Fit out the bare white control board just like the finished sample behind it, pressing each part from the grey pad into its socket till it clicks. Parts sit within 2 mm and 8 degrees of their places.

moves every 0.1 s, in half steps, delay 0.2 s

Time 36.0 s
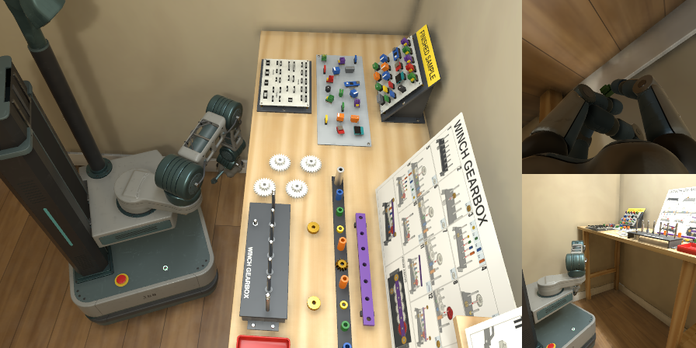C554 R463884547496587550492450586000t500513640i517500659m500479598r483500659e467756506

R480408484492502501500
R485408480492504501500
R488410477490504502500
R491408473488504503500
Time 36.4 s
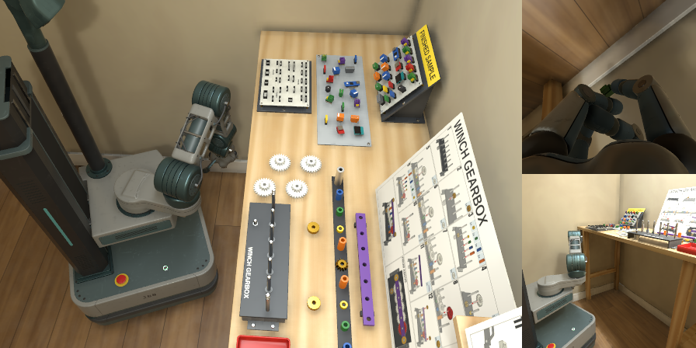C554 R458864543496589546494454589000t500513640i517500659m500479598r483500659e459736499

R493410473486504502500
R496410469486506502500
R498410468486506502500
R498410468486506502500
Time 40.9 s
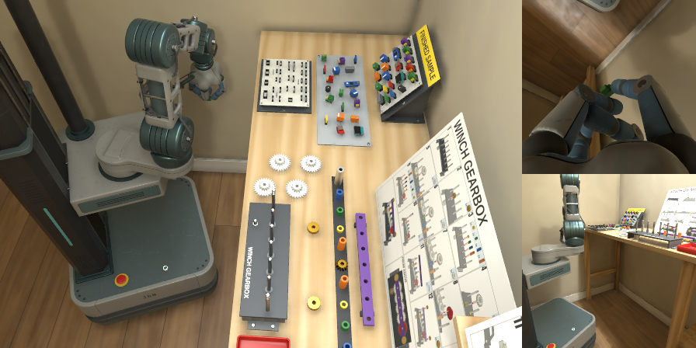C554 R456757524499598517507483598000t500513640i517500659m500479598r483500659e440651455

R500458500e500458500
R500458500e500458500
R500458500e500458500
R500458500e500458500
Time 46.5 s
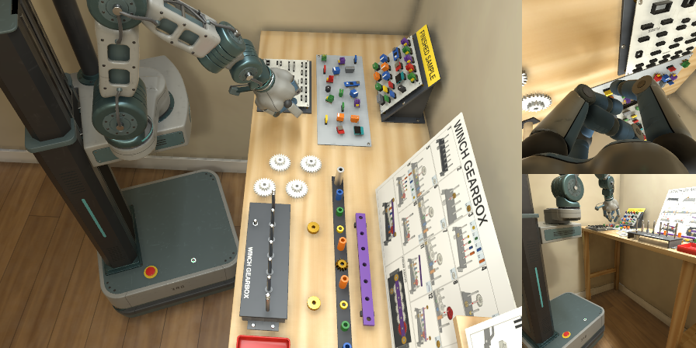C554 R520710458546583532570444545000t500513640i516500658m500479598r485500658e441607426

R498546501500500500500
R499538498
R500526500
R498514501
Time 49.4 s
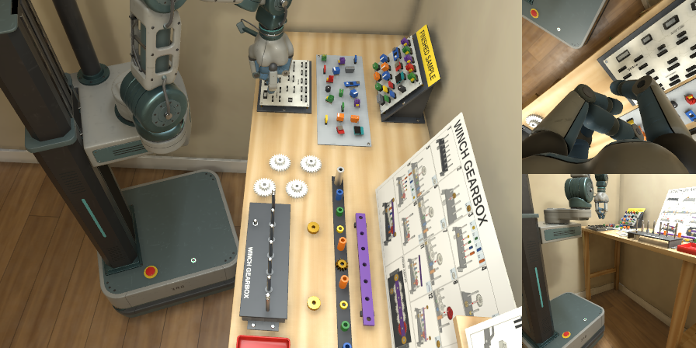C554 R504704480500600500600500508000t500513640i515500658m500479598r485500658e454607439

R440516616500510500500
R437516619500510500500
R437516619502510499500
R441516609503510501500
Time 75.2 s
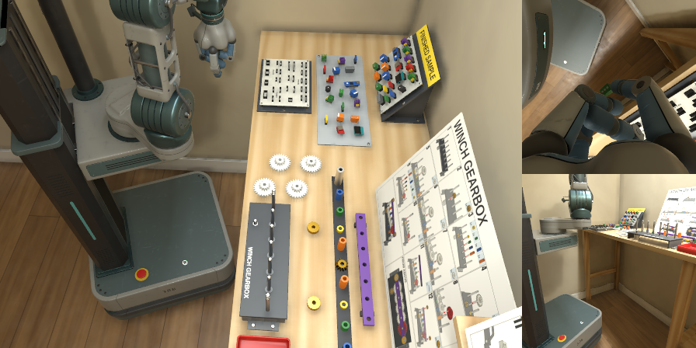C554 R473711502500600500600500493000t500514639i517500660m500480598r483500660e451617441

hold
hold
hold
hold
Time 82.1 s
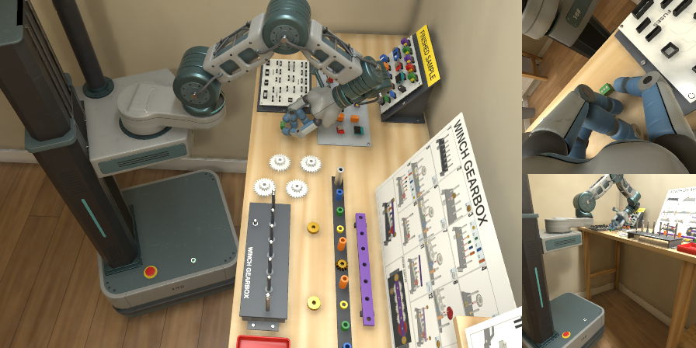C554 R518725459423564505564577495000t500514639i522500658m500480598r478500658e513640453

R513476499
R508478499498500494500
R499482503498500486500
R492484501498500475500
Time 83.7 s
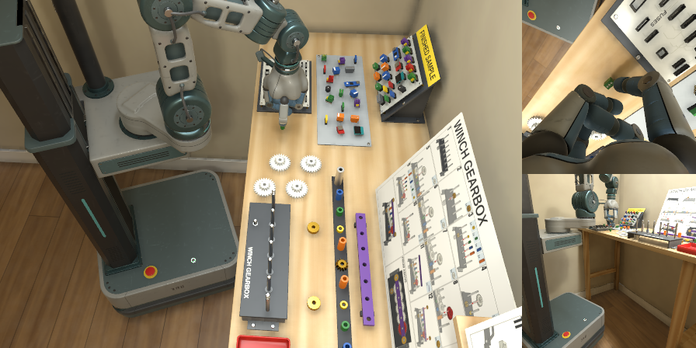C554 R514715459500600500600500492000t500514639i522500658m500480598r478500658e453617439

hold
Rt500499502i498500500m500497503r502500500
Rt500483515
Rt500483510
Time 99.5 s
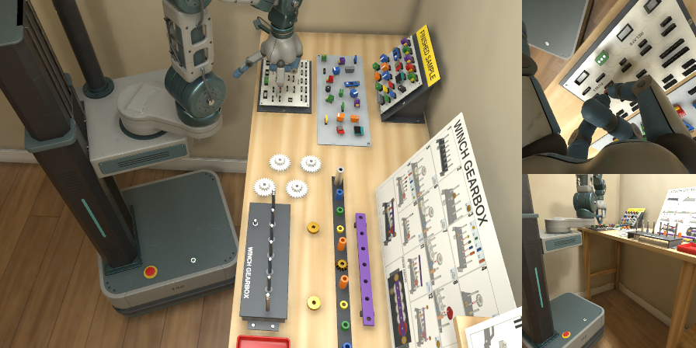C554 R513715492500600500600500494080t500377638i511500654m500477605r490500654e463617453

hold
R500504500
R500508500
R500510500
R500514500
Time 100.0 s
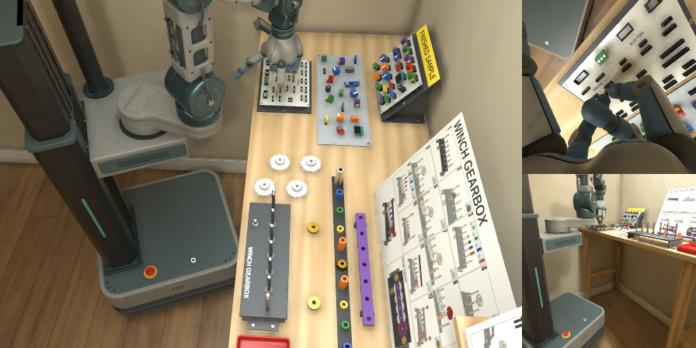C554 R513716492500600500600500494080t500377638i511500654m500477605r490500654e463617453

R500516500
R499518498
R500518500r513500492
R500514500
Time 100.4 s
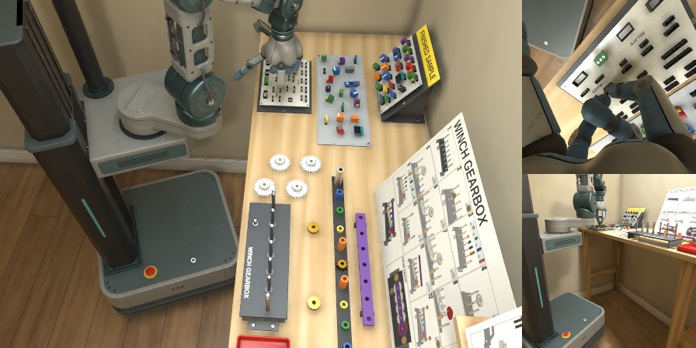C554 R513718492500600500600500494080t500377638i512500654m500477605r491500652e464617453

hold
hold
R500506500
R500500500
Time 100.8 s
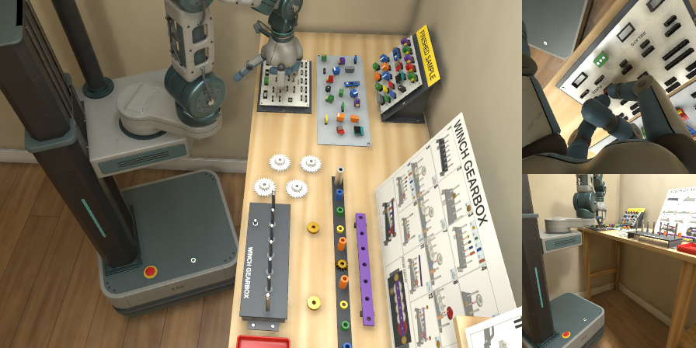C554 R513718492500600500600500494080t500377638i511500654m500477605r489500653e464617454

hold
R500500500
hold
hold
Ri507500500r493500500
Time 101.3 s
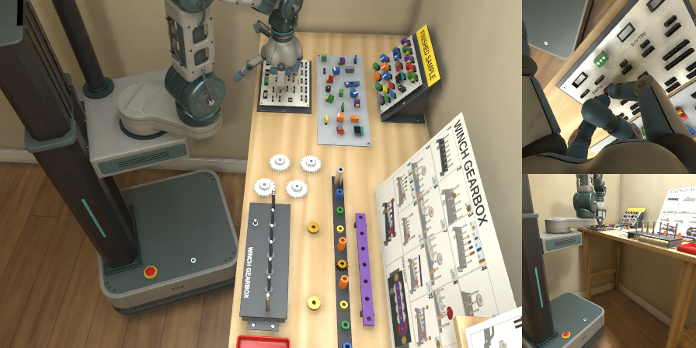C554 R513718492500600500600500494080t500377638i511500654m500477605r489500653e464617453

hold
Rr493500500
Ri509500501r491500501
Ri505500503r495500503
Ri503500503r498500503
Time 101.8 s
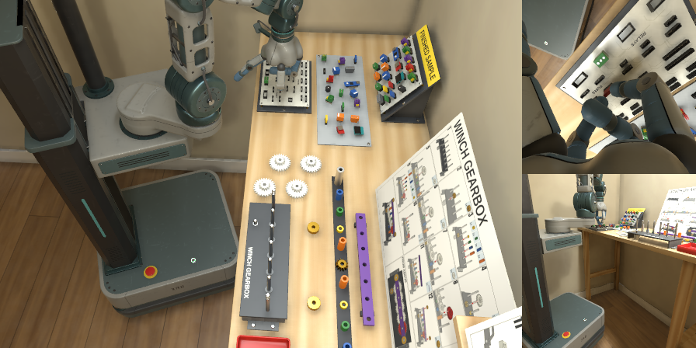C554 R513718492500600500600500494080t500377638i517500654m500477605r483500653e464617454

Ri499500502r502500502
Ri499500501r501500502
Ri499500501
hold
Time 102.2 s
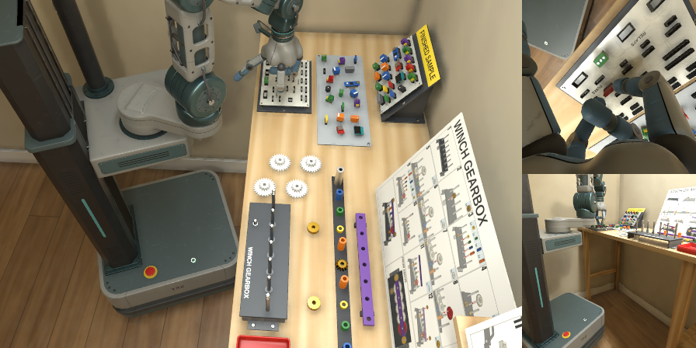C554 R513718492500600500600500494080t500377638i520500656m500477605r480500656e464617454

hold
R500488500
R499476498
R501474497500502500500
R506478493500506500500
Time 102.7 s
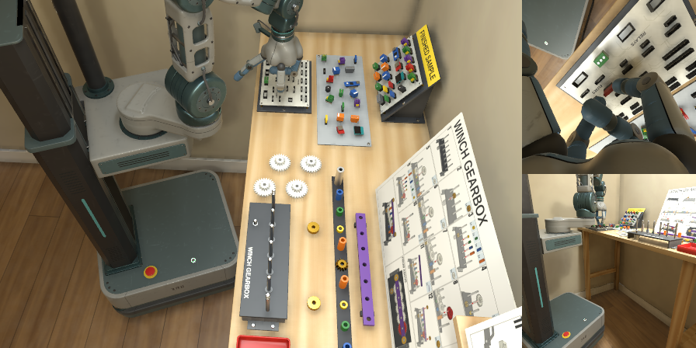C554 R513716492500600500600500494080t500377638i520500657m500477605r480500657e463617453

R524486479500524500500e507500491
R545494457500544500500
R568500435500566500500
R584502422500584500500
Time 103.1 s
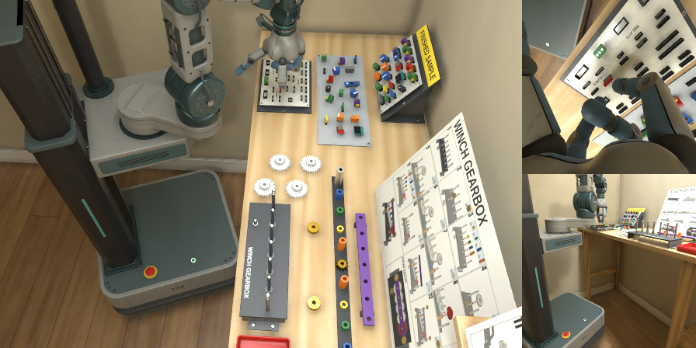C554 R517712489500600500598500481080t500377638i520500657m500477605r480500657e464617451

R595500411500594500500
R600500406500598500500
R593506411499594498500
R582512422499582498500
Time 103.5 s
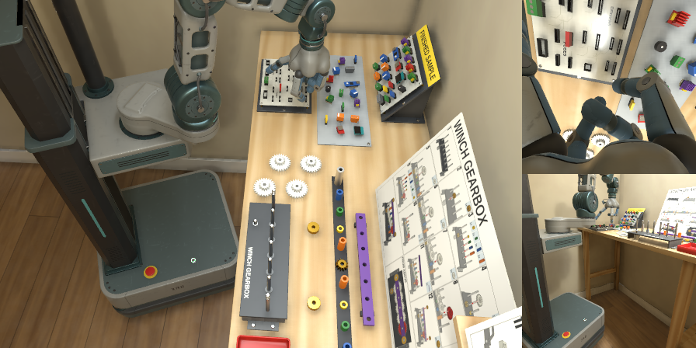C554 R535712471499600500568501426080t500377638i520500657m500477605r480500657e475619451

R562514442499562498500
R542516461499540498500
R521510483499520498500
hold
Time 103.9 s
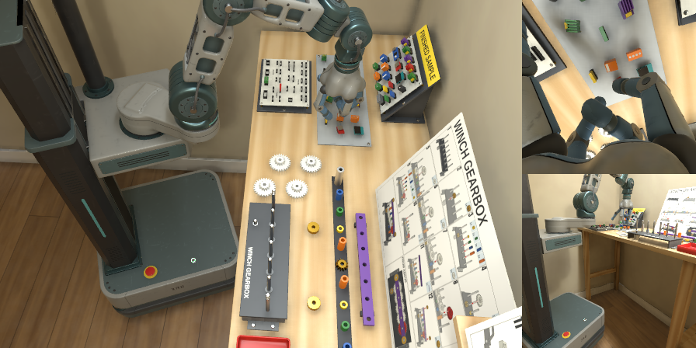C554 R551715456499600501519501402080t500377638i520500657m500477605r480500657e486622449

hold
hold
hold
hold
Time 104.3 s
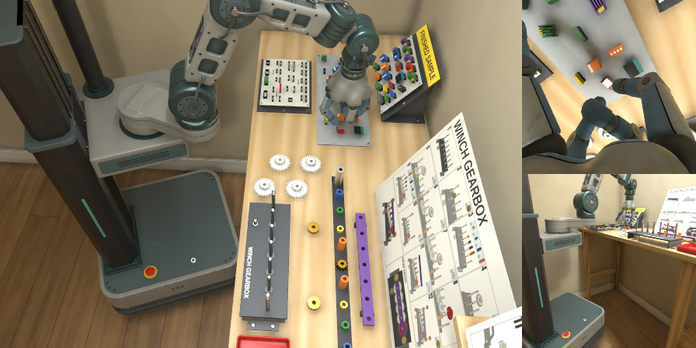C554 R553715455500600501513501401080t500377638i520500657m500477605r480500657e487623449

R498510501500498500500
R499522503500496500500
R501530502500496500500
R500532500499496498500
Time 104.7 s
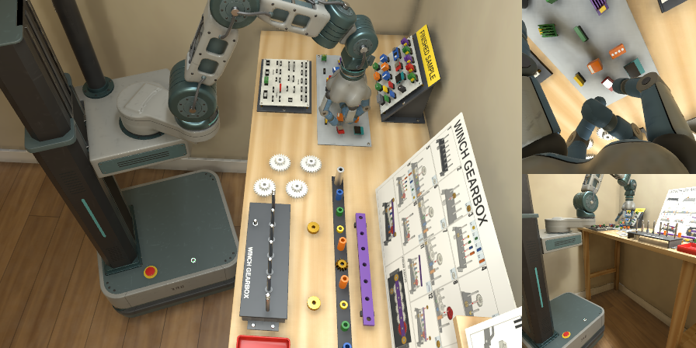C554 R553718455500600501515501401080t500377638i520500657m500477605r480500657e487623450

R500526500
R500516500500500500500
R500508500
hold
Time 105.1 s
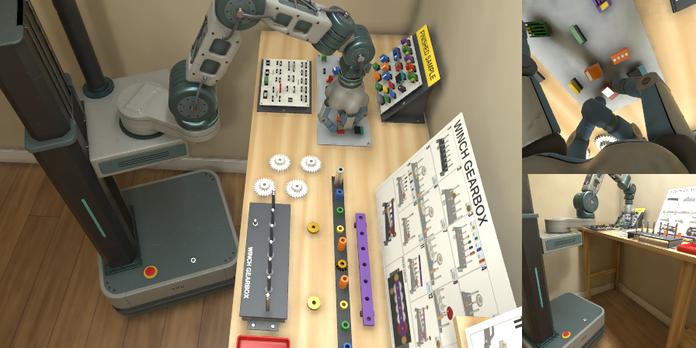C554 R553723455500600500517500401080t500377638i520500657m500477605r480500657e489624450

hold
hold
Ri487500494r513500495
Ri485500493r515500493
Ri485500492r515500492
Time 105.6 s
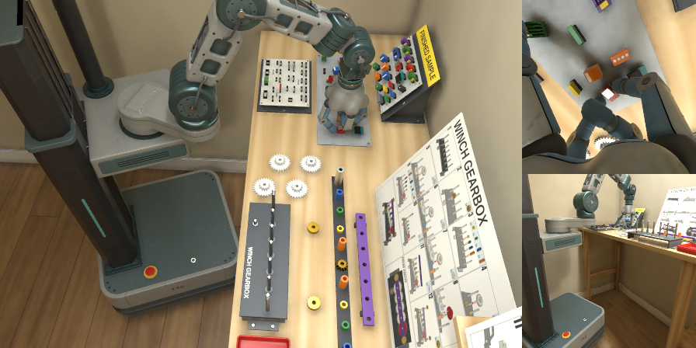C554 R553724455500600500516500401080t500377638i518500657m500477605r482500656e490624450

Ri486500492r514500492
Rr514500492
hold
hold
hold
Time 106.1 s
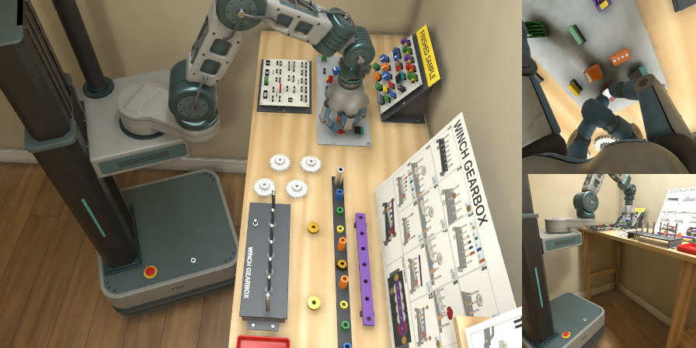C554 R553724455500600500516500401080t500377638i513500654m500477605r487500654e490624450

hold
R500490500
R500478500
R500466500
R497460503
R491462515500502500500e480492500
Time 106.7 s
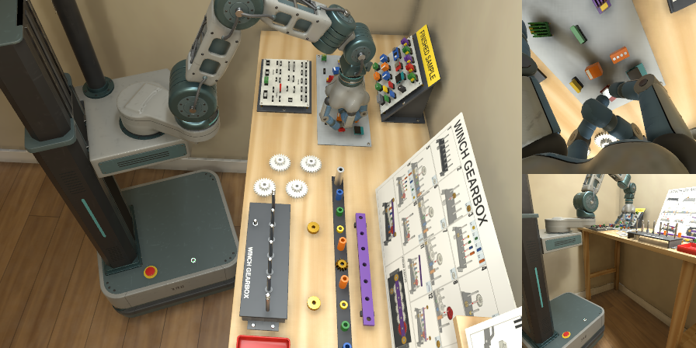C554 R553719455500600500516500401080t500377638i513500654m500477605r487500654e488623450

R483470527500504500500e477492503
R471480545500506500500e473490513
R460490564499508503500e472488520
R452496576498510501500
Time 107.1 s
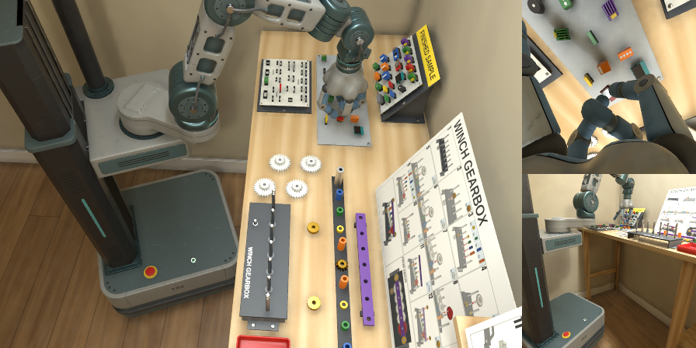C554 R549713461501600500514500401080t500377638i513500654m500477605r487500654e482621451

R449500580500512500500
R447500585501512502500
R446500588501510502500
R447500585501510502500
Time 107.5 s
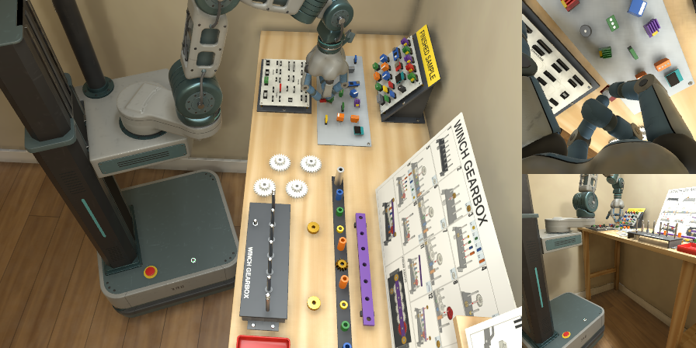C554 R538712478500600500505500400080t500377638i513500654m500477605r487500654e475618457

R448500582500512500500
R452500576500510500500
R456500570501508502500
R466504553503506501500
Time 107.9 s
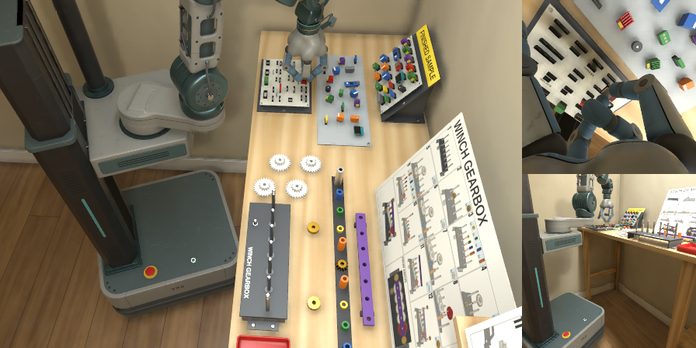C554 R527712496501600499497499400080t500377638i513500654m500477605r487500654e470617463

R478508535502504499500
R488516518500502500500
R496522506501502502500
R500522500
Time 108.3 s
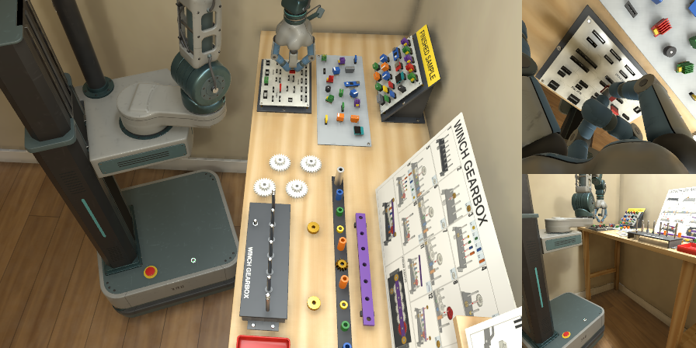C554 R521714505501600500493500400080t500377638i513500654m500477605r487500654e469617466

R501516497
R500510500
hold
hold
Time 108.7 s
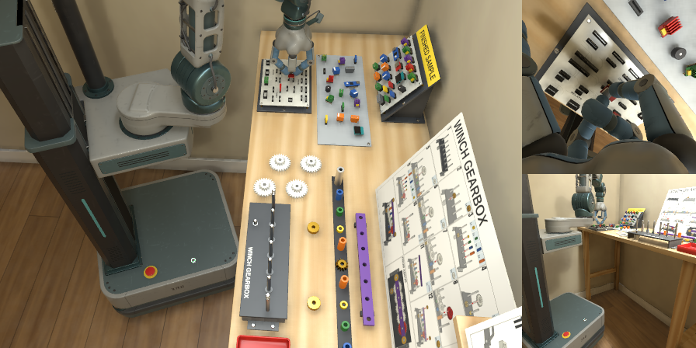C554 R521718505500600500493500400080t500377638i513500654m500477605r487500654e471617467

hold
R500502500
R500506500
R500510500
R500512500
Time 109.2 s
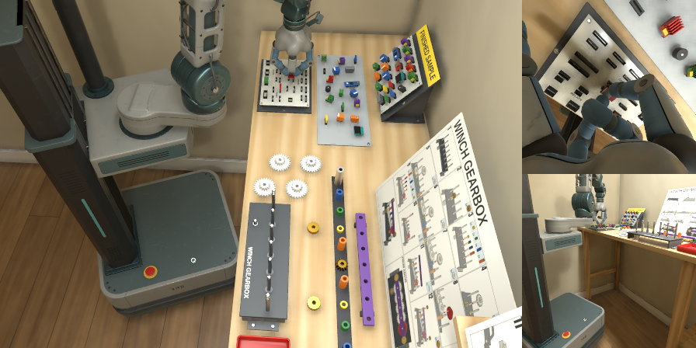C554 R521719505500600500493500400080t500377638i513500654m500477605r487500654e471617467

R500516500
R500518500
R499520498
R499520498
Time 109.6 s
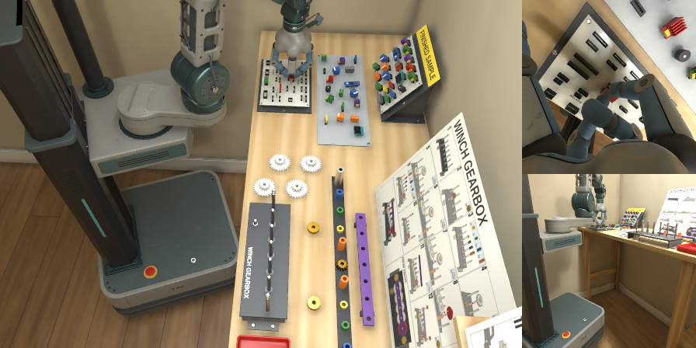C554 R522720505500600501493501400080t500377638i513500654m500477605r487500654e472617468

hold
hold
R500504500
R500496500
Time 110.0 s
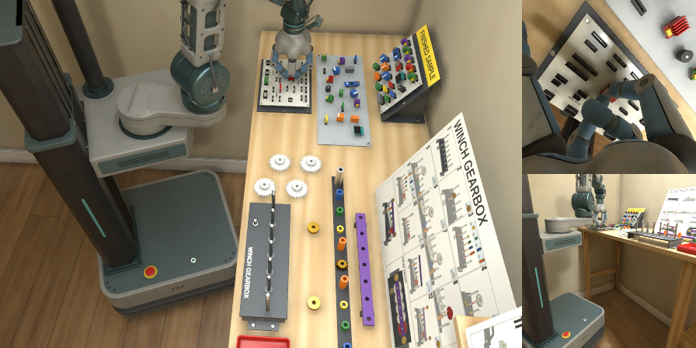C554 R521721505500600501493501400080t500377638i513500654m500477605r487500654e472618468

hold
R500500500
R500500500
hold
Ri506500499r495500499
Rr493500499
Ri507500499
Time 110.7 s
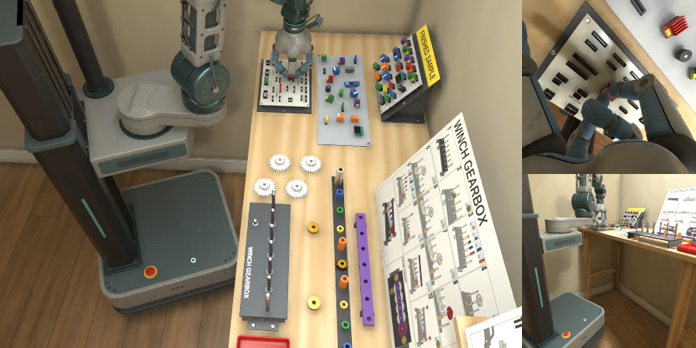C554 R521720505500600500493500400080t500377638i513500654m500477605r487500654e472618468

Ri508500500r493500500
Ri504500502r496500502
Ri499500502r500500502
Ri496500501r503500501
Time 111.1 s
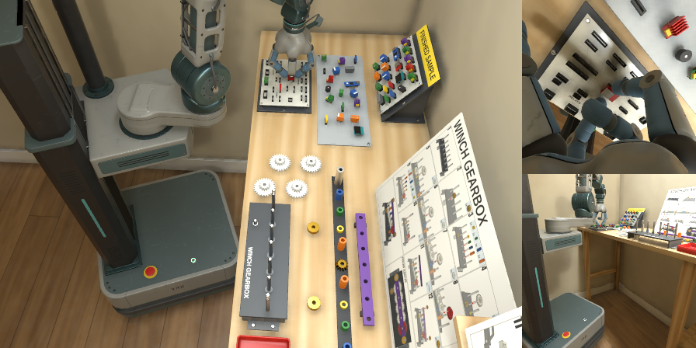C554 R521720505500600500493500400080t500377638i521500653m500477605r480500653e472618468

Ri497500502r503500502
Ri499500502r501500502
Ri501500502r499500502
hold
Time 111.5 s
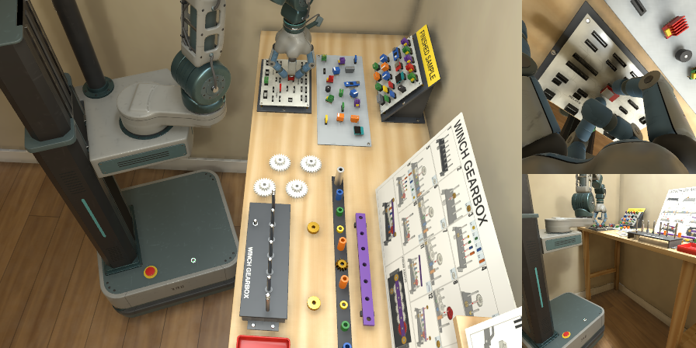C554 R521720505500600500493500400080t500377638i519500655m500477605r481500655e472618468

Ri501500501
hold
R500498500
R500488500
R500476500
R502466499500498500500
R505464496500494500500
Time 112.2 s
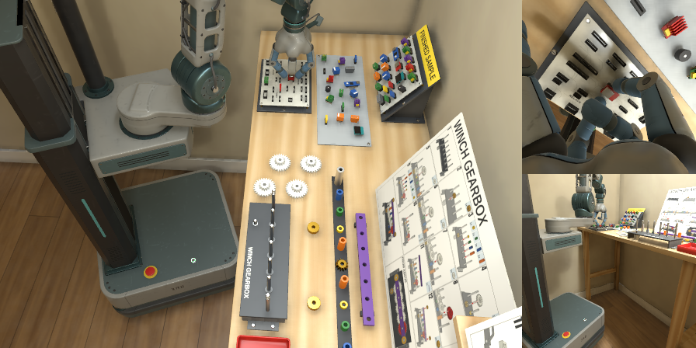C554 R521719505500600500493500400080t500377638i520500657m500477605r480500657e471617467

R523476482500474500500
R543488467500452500500
R564496452498430501500
R578500442500414500500
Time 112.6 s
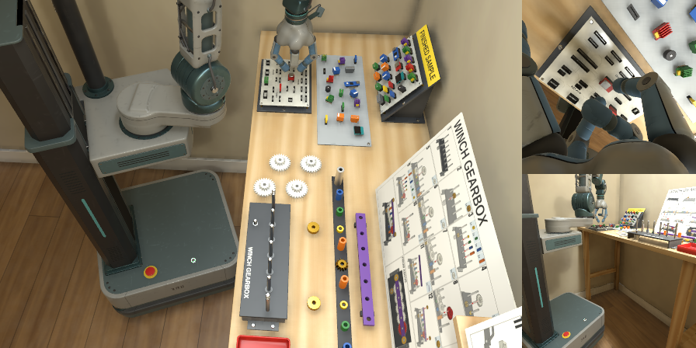C554 R525712502500600500507500400080t500377638i520500657m500477605r480500657e471617465

R582502436500408500500e552516478
R578504437499412498500e549520477
R561508453499430498500
R542510470499452498500
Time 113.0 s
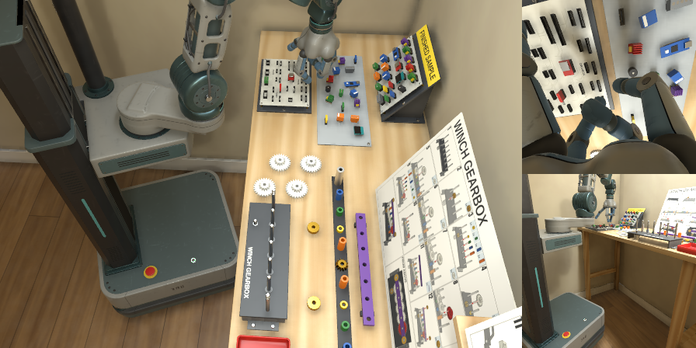C554 R541712489499600500565501424080t500377638i520500657m500477605r480500657e482621461

R522508484499476498500
hold
hold
R498498501500500500500
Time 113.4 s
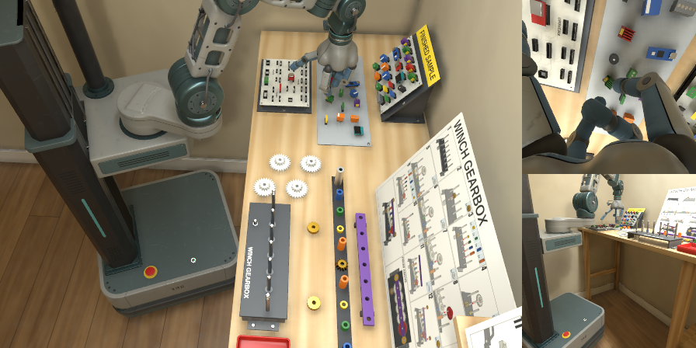C554 R549714484500600500585500447080t500377638i520500657m500477605r480500657e486623460

hold
R500500500
R500502500
R501512502
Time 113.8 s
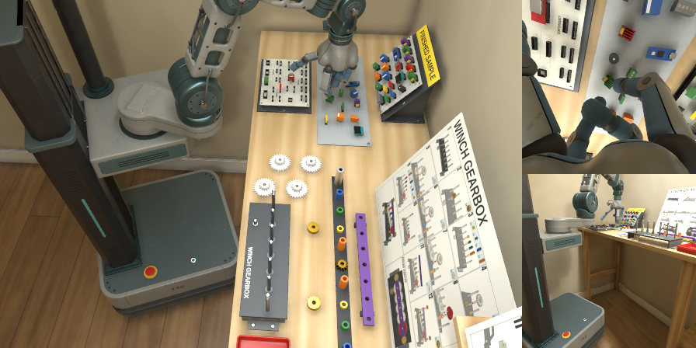C554 R549714484500600500585500447080t500377638i520500657m500477605r480500657e486623460

R501520502
R501528502
R500532500
R500528500
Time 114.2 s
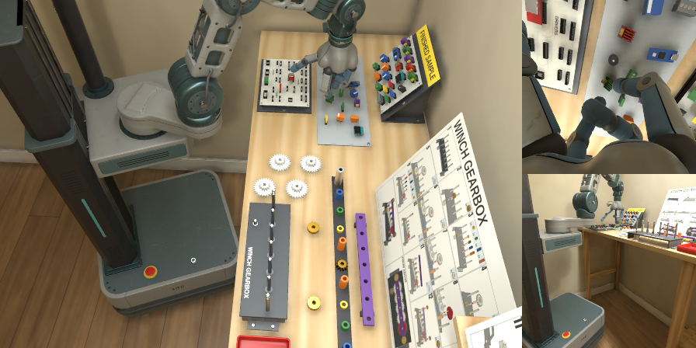C554 R549717484500600500585500447080t500377638i520500657m500477605r480500657e487623461

R500518500
R500508500
hold
hold
